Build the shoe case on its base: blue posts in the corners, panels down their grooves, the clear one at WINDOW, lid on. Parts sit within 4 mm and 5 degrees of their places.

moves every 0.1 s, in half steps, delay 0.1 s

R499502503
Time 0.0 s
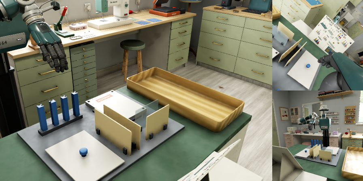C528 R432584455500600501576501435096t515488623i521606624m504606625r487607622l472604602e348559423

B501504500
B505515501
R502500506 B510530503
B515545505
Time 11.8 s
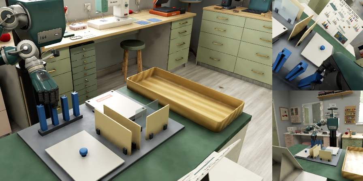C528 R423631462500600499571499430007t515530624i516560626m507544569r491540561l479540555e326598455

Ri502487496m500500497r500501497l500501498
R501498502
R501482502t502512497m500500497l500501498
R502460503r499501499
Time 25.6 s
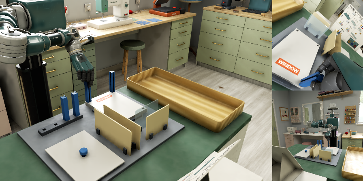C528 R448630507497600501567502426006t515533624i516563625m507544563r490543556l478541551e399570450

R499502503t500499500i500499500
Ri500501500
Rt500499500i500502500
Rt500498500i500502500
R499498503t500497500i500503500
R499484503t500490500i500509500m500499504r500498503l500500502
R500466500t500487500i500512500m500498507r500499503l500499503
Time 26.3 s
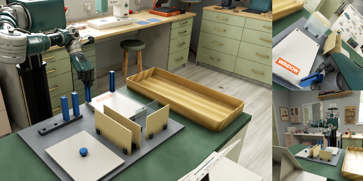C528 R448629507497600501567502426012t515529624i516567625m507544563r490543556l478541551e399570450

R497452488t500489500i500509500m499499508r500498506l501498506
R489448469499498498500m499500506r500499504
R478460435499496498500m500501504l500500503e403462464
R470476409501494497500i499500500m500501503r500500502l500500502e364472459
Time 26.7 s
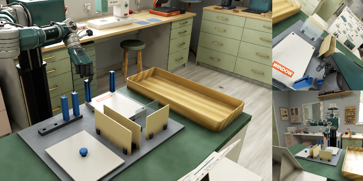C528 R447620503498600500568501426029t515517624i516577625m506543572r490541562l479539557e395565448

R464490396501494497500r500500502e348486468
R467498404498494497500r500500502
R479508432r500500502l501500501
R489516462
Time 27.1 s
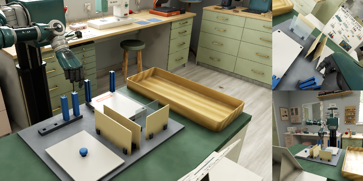C528 R441618483500600500571500429030t515516624i515578625m506544574r490541564l478539559e367562441

R497514485500498500500
Rr500499501
hold
hold
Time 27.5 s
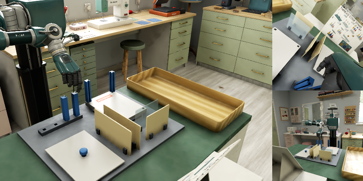C528 R440620479500600500572500430030t515516624i515578625m506544574r490540566l479539559e360564441

hold
R501526504t500505500i500496500
R499548506498500501500
R499560506t500505500i500496500
R499550503t500504500i500496500
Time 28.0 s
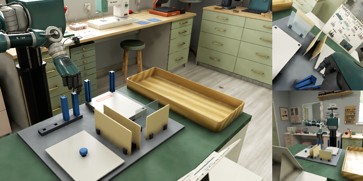C528 R440624479500600500571500430025t515520624i515575625m506544574r490540566l479539559e361567441

R499532503t500504500i500496500
Rt500504500i500496500e497492499
Rt500504500i500496500
Rt500505500i500496500
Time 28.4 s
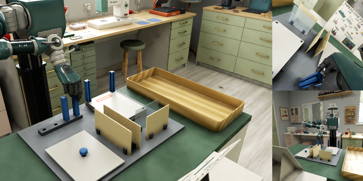C528 R440631479500600500571500430018t515524625i515571625m506544574r490540566l479539559e362570441

Rt500505500i500496500
Rt500505500i500496500
Rt500504500i500496500
Rt499505500i500496500
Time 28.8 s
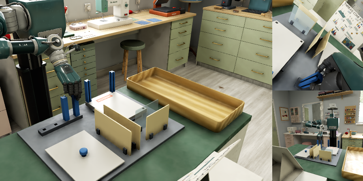C528 R440631479500600500571500430010t516530625i515566625m506544574r490540566l479539559e362569441

Rt499505500i500496500
Rt500503499i500497499
Rt501507497i501492497m500500498r500501498l500500499
Rt502512496i502488496m500500497r500500497l500500497
Rm500500497r500500497
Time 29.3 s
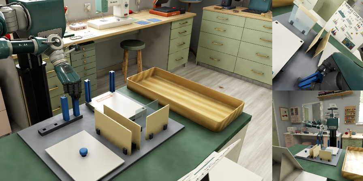C528 R440631479500600500571500430006t515532625i515564625m506544574r490540566l479539559e362569441

Rm500500497r500500497l501500497
Rt501512496m500500497r500500497
R499490503m500500497r500500497l501501498
R499472503m500500497r500500497l500500498
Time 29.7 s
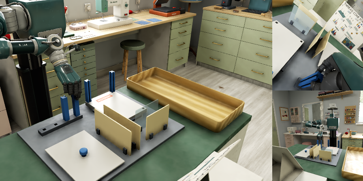C528 R440631479500600500571500430005t515533624i515563625m506544570r490540561l479539555e362569441

R519460507499490498500
R548460514499470498500m500500497r500501497l500500498
R581470520500450500500
R605482523500436500500m500500497
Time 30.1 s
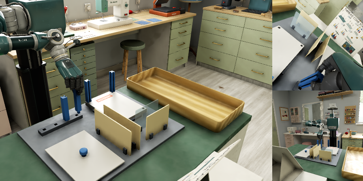C528 R444624480500600500577499436005t516533624i515563625m506544566r491540558l479540553e363566441

R619492526500428500500r499501499l500501499
R623494525499424498500e567482510
R622496526499424498500
R622498526500424500500i502488497m500501499r500502499l500501499
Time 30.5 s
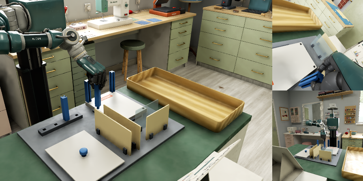C528 R466621485499600500598500478005t516533624i515563625m507544563r490541557l479541552e374564442

R622500526500424500500
R623500525502424499500
R622502526501426497500
R619506526501428497500
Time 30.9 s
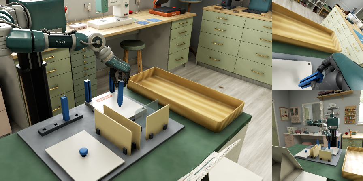C528 R490621490499600500596501530006t516534624i516563625m507545563r490543556l478542551e393563448

R601510524500438500500
R571516520500452500500
R539516512499472498500
R515512504501488497500
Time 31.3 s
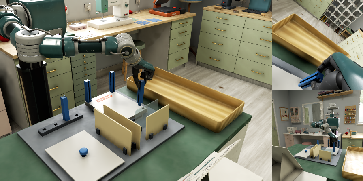C528 R511622495499600501575501567006t516534624i516563625m507545562r490543556l478542551e414572461

R503504501
R499502503499500498500
hold
hold
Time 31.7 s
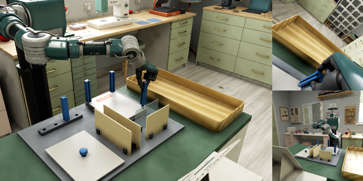C528 R513623495500600501571499571006t516534624i516563625m507545562r490543556l478542551e417574463

R499500503500500500500
R498502501502498496500
R497504499503498493500
R497510499504498495500
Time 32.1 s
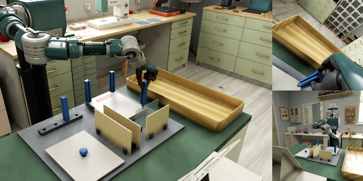C528 R513624495502600501570498571006t516534624i516563625m507545562r490543556l478542551e416574463

R499510503
R499514503
R499512506
R498514504
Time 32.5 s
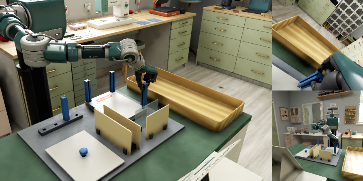C528 R513626495503600503570496571006t516534624i516563625m507545562r490543556l478542551e415577462

R499512503
R498514501
R499512503t502511497
R499512503
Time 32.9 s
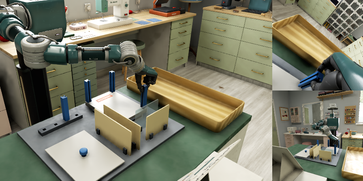C528 R513628495503600503570496571006t516534624i516563625m507545562r490543556l478542551e415578462

R499510503
R499508503
hold
hold
Rt501506498i501493498
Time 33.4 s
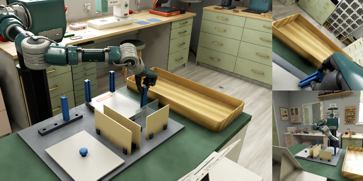C528 R513629495503600503570496571007t516533624i516563625m507545562r490543556l478542551e415579462

R499502503t500501500i500499500
Rt500499500i500501500
Rt500499500i500502500
Rt500498500i500502500
R499498503t500497500i500502500
R499480503t500491500i500507500m500499504r500499502l500499501
R497460502t500486500i500512500m500499506r500498506l501498505e498466494
R479446497t499489500i499509500m500500506r500499504l500499504e482460481
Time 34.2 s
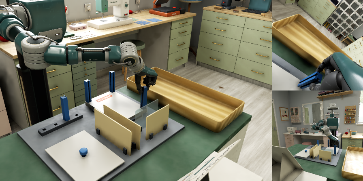C528 R513627495503600503570496571017t516526624i516570626m507544565r490542557l478541551e415579462

R453448491m500500506r500497504l500500504
R419464480m500500505r500498504l500499504
R392484472498500501500t500499500m500499504l501499504
R377496467e393488442
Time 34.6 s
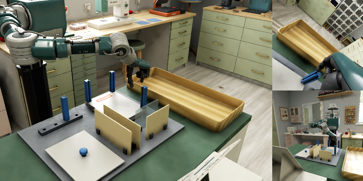C528 R502618492503600502570496571028t515517624i515577626m507544572r490539563l478539557e407573456

R375498469499500503500r500500502e383486449
R376498470499500503500
R376500470m500500501r500501501
R377496467498500504500
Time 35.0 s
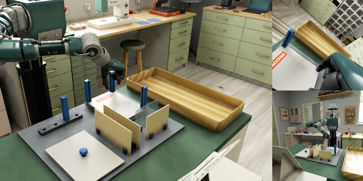C528 R477618484503600501570497571028t515517624i515577626m507543574r490539566l479539559e384571445

R374500467e377494486
R375500469e378490495
R375500469499500503500e372492504
R381502470e381494513
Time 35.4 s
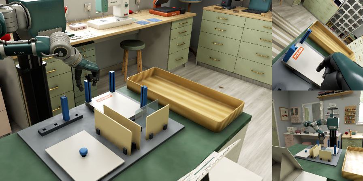C528 R452617477502600500570498571028t515517624i515577626m507543574r490540566l479539559e359570441

R391500470499500503500
R419512480
R452520489
R482518498499498503500
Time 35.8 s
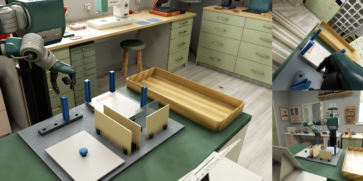C528 R432618471501600500570499571028t515517624i515577626m507543574r490540566l479539559e337570444

hold
hold
hold
hold
R499524503500502500500t499505500i500494500
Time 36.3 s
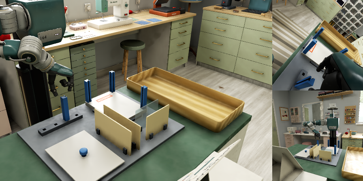C528 R431620471500600500570500571028t515517624i515577626m507543575r490540566l479539559e335570445

R501546502
R500558500t500505500i500494500
R501548502t500504500i500494500
R499530503t500504500i500494500
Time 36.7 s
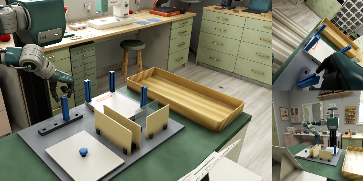C528 R431628470500600500571500571020t515522624i515571626m507543574r490540566l479539559e336572445

Rt500504500i500494500
R499502503t500505500i500494500
Rt500505500i501494500
Rt500505500i501494500
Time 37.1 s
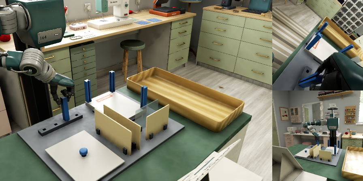C528 R431630471500600500571500571011t515527625i515563626m507543575r490540566l479539559e336573445

Rt500505500i501494500
Rt500503499i500496499
Rt501508498i501491497m500500498r500500498l500500499
Rt501513496i502487495m500500497r500500497l500500497
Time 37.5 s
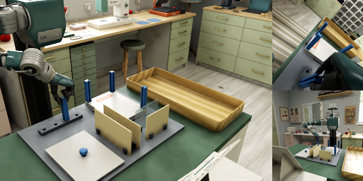C528 R431630471500600500571500571008t515529625i515560626m507543574r490540566l479539559e336573445

Rm500500497r500500497l501500497
Rt501515496i502486496m500500497r500500497
Ri502486495m500500497r500500497l501501498
Rm500500497r500500497l500500498
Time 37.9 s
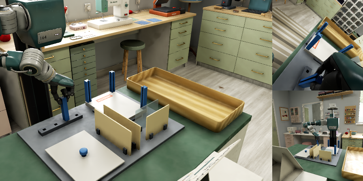C528 R431630471500600500571500571007t515530624i516559626m507544571r490540562l479539556e336573445

R499492503m500500497r500500497l500500498
R499474503m500500497r500501497l500500498
R502448503
R505428504m500500497l500501498
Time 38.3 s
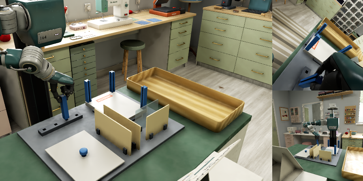C528 R431627470500600500571500571007t515529625i516559626m507544567r490541558l479540553e336573445

R515408504m500500497r499501498
R531392503
R559392501500502500500m500501498r500501499l500501499
R587408500e588456484
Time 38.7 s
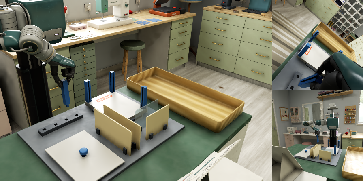C528 R435608471500600500571500571007t515529625i516559626m507544564r490542556l478541551e338569444

R609438501
R623466499500502500500
R630492499
R630508496500502500500
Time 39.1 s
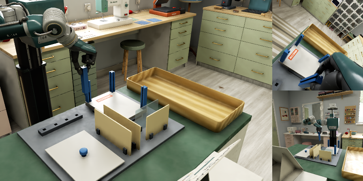C528 R457596470500600500571500570007t515529625i516559626m507545563r490542556l478542551e359563441

R623532499e618502517
R611560500e604516522
R588588498499502498500e579530521
R559608499
